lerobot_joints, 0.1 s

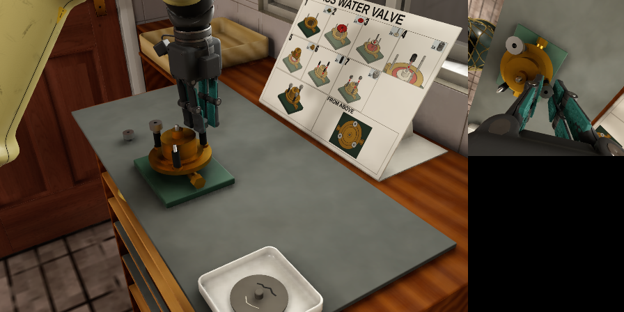R joints 147 9 34 95 -28 -64 137, 736 -21 1001, 0 0 -100, 99 -13 0, 21. Torso joints 455. Camera 197 -589 1405, 63 57 -53, 65 -76 -5
{"j1.pos": 146.6, "j2.pos": 9.5, "j3.pos": 34.1, "j4.pos": 94.7, "j5.pos": -28.3, "j6.pos": -63.6, "j7.pos": 136.8, "grip.pos": 19, "t1.pos": 454.9}

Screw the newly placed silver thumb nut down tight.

{"j1.pos": 146.7, "j2.pos": 9.0, "j3.pos": 33.8, "j4.pos": 94.5, "j5.pos": -27.8, "j6.pos": -63.4, "j7.pos": 138.1, "grip.pos": 31, "t1.pos": 454.9}
